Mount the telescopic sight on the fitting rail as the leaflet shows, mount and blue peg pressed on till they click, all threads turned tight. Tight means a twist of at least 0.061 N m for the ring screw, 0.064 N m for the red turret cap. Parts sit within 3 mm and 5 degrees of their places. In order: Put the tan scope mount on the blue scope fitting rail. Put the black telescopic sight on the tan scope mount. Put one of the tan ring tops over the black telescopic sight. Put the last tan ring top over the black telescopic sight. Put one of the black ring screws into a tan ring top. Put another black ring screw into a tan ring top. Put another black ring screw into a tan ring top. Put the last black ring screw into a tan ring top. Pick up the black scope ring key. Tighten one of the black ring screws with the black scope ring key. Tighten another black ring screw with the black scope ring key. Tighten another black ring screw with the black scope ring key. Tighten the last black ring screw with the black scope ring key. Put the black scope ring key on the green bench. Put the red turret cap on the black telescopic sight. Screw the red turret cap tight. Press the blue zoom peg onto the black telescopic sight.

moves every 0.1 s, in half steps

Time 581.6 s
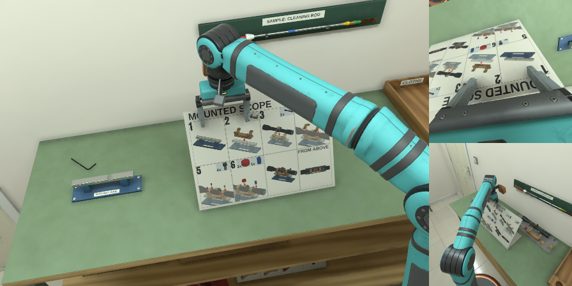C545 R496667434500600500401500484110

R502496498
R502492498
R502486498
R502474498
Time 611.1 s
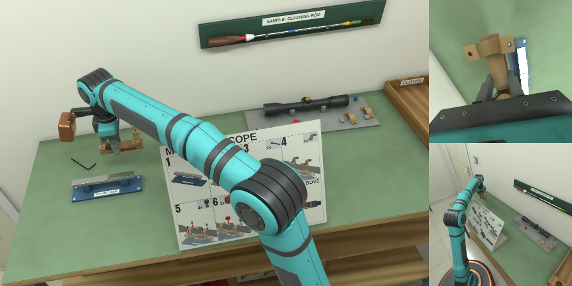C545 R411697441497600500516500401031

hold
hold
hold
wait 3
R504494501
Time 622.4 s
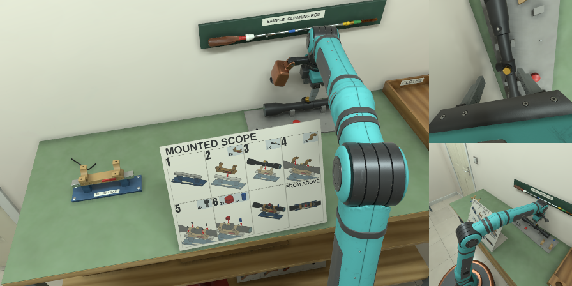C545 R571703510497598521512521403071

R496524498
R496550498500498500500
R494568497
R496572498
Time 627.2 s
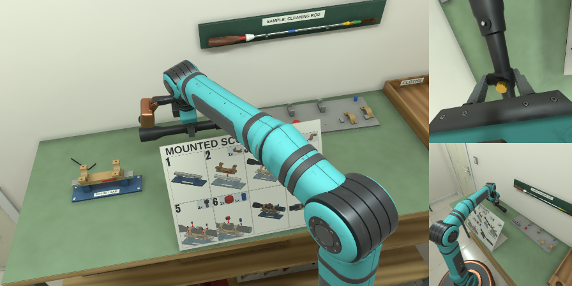C545 R465695459497597525514525404054

R346480422
R346480422
R344480423502498502500
R344482423
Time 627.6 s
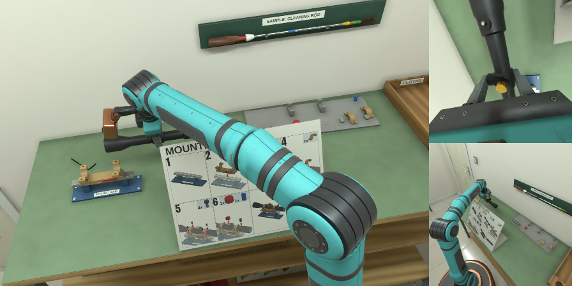C545 R441692447496597525515526405054

R344480421
R346482423502498502500
R356488426
R369496434
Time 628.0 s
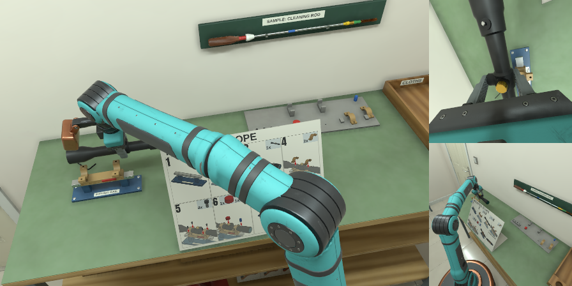C545 R416690435496596526516527405054

R391504446500498502500
R416508458
R446512473
R468512483
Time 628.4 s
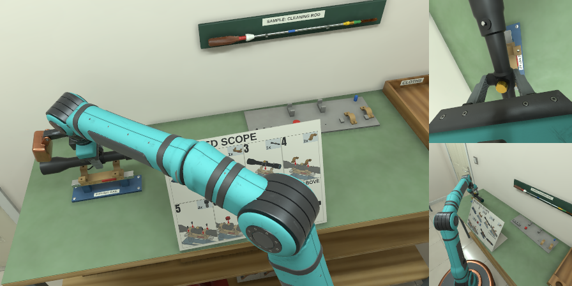C545 R401692428495596526516527405054

hold
hold
hold
hold
hold
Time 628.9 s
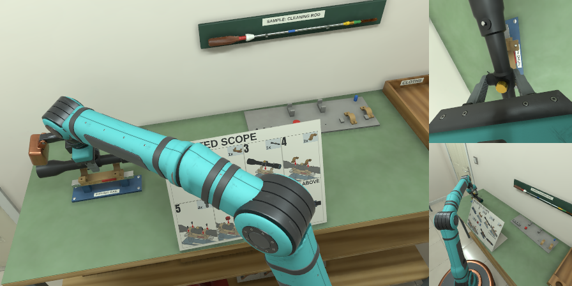C545 R399694427495596526516527405054

hold
R504494499
hold
hold
R504494499
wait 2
R503502496
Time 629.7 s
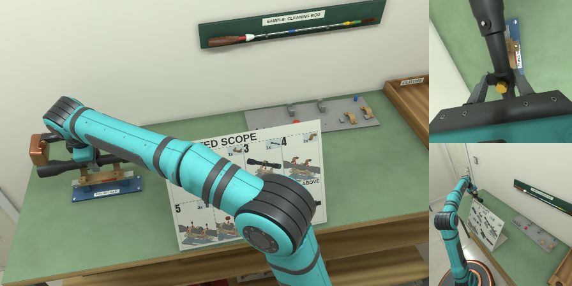C545 R399694427495596526516527405054

R503514496498500502500
R504528499
R504538499496500501500
R504540499
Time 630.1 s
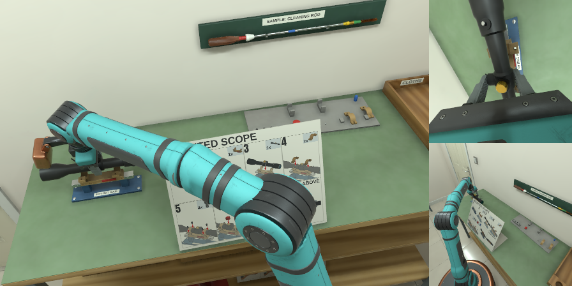C545 R400699427495597525516525405054

R502534498
R502524498
R502514498
hold
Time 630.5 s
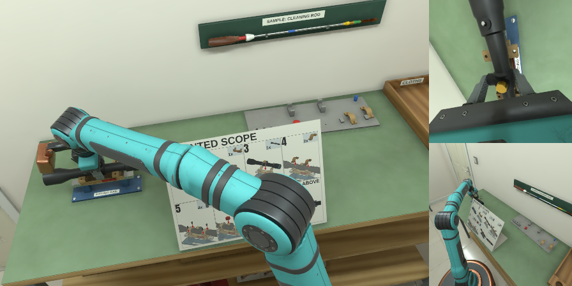C545 R400704427495597524516525404054

hold
hold
R502498498500500500518
hold
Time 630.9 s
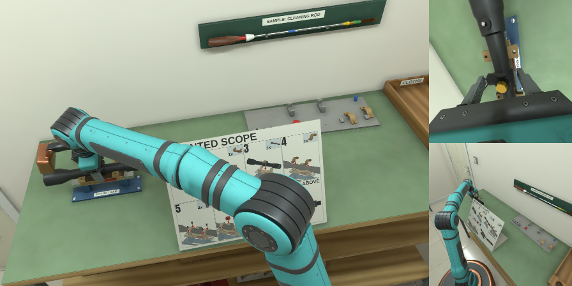C545 R400704427495597524516525404072

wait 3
R502498498
hold
hold
R502492498
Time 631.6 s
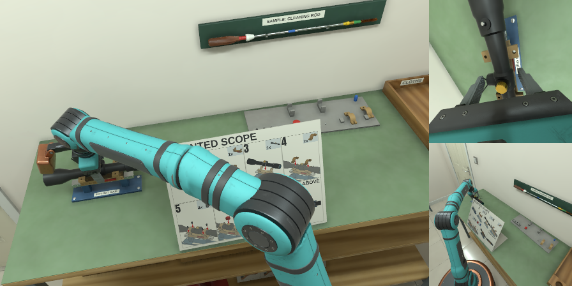C545 R400704427495597524516525404072

R502484498
R502466498
R502448498
R502426498
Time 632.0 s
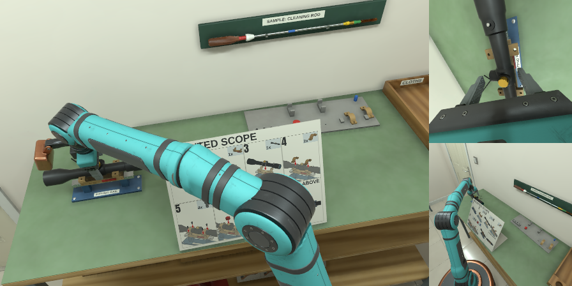C545 R400699427495597524516525404072

R506412499
R520406503
R539412511498500500500
R568432520
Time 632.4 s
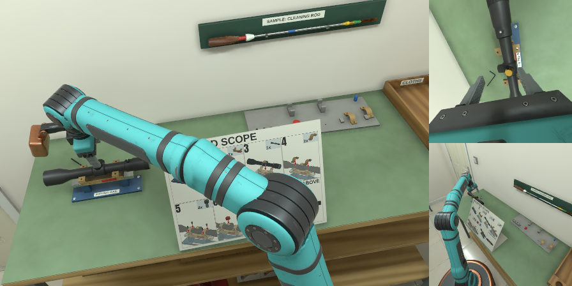C545 R402687427495597524516524404072

R595454528496498499500
R624480537496498499500
R647498544496498499500
R660510547496498499500
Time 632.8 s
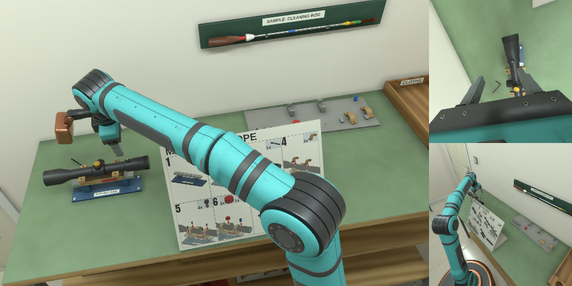C545 R422683434495598521517522404072

R666518548494498499500
R668520549
R669522552494500497500
R669522552494500497500
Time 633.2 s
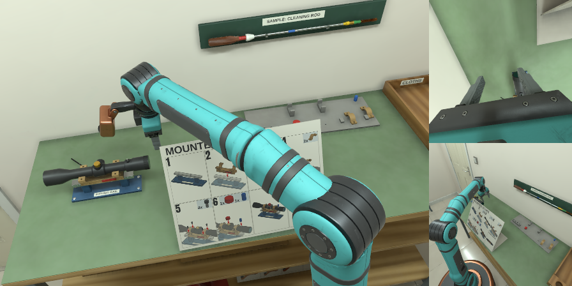C545 R448686442495598518518519404072

R670522551494500497500
R670520551494498497500
R669520551
R671520552496498499500
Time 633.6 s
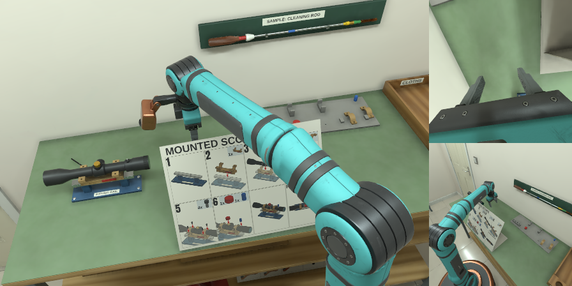C545 R474690451496599515519516403072

R669522552494500499500
R671522551495500497500
R671522551495500497500
R671522551495498497500
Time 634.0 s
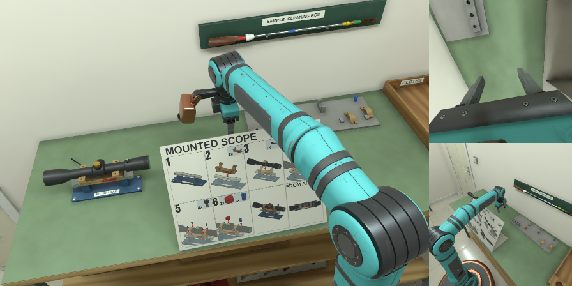C545 R497693458496599513520513403072

R671522553
R669520553495498497500
R669522552
R669522553495500497500
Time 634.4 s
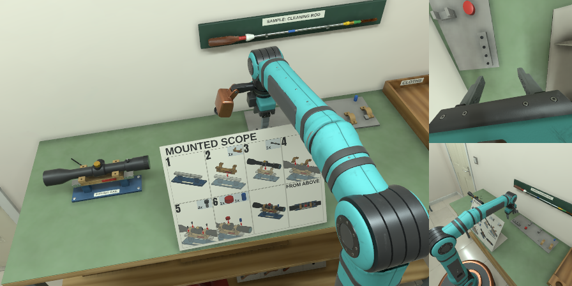C545 R524697466497599510521510403072

R671522551495500497500
R671522553495500497500
R671522553495498497500
R669522553495498497500
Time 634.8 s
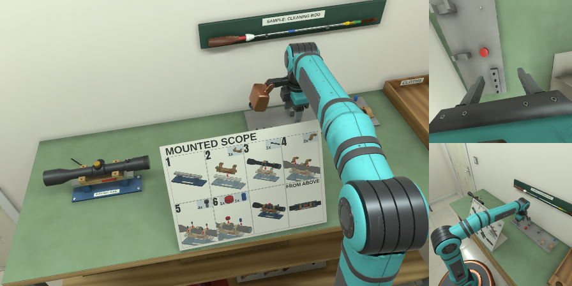C545 R551701475497600506521507403072

R668522554
R669522552495498497500
R668522553
R666522553495500497500
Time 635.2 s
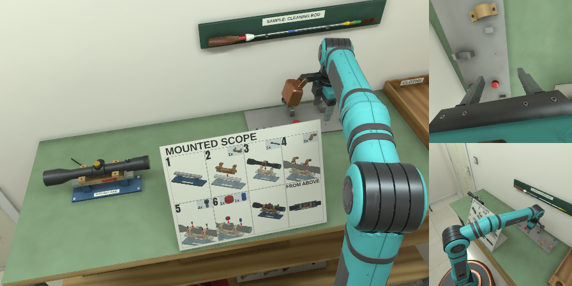C545 R577705483498600504523504403072

R661520550495500497500
R644518544
R620514538497498495500
R590510529
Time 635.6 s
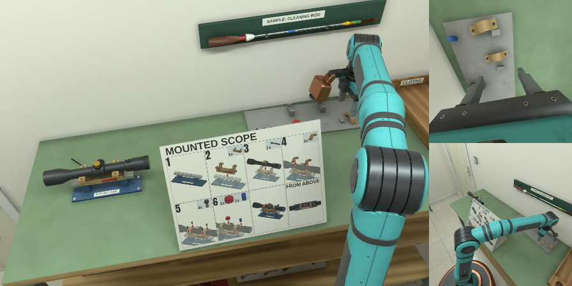C545 R603708491499600501523501403072

R561508519
R535502510499500498500
hold
hold
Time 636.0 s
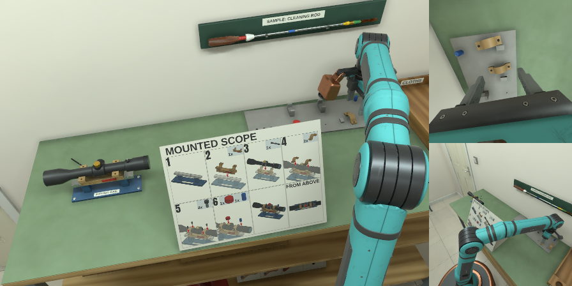C545 R609709493500600500523500403072

hold
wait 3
R496498499
R494498499
hold
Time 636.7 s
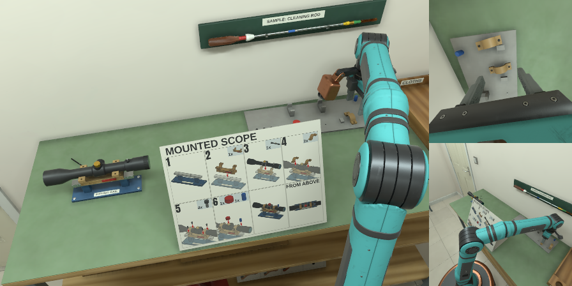C545 R609709493500600500523500403072

hold
hold
R499496498
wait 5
R497508497
R496522499
